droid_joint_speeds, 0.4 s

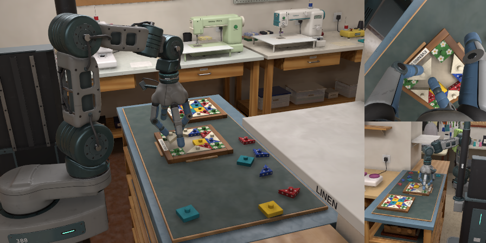R joints -81 -37 -4 116 0 68 27, -55 424 69, 0 0 -100, -2 100 0, 21, tips 0 -18 157, 108 0 151, 0 22 158, -108 0 150. Torso joints 499. Base. Camera 991 192 547, -89 23 -39, 26 96 -4

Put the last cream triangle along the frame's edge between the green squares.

[0.00, -0.01, 0.03, 0.07, 0.00, -0.09, 0.03, 0.96, 0.000, 0.000, 0.000, 0.000, 0.000, 0.000, 0.000, 0.000, 0.000, 0.000, 0.000, 0.000, 0.000, 0.000, 0.000, 0.000]
